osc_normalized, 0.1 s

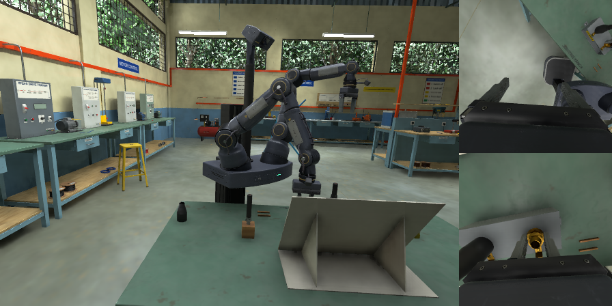R 434 -53 86, 0 0 -100, -71 -70 0, 33. L 313 422 500, 0 0 -100, 0 -100 0, 110. Base. Camera 1034 -913 515, -79 59 -19, 59 80 3

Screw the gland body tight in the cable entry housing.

[0.000, 0.000, 0.000, 0.001, -0.001, -0.008, 0.15, 0.000, 0.000, 0.000, 0.000, 0.000, 0.000, -1.00, 0.000, 0.000, 0.000]
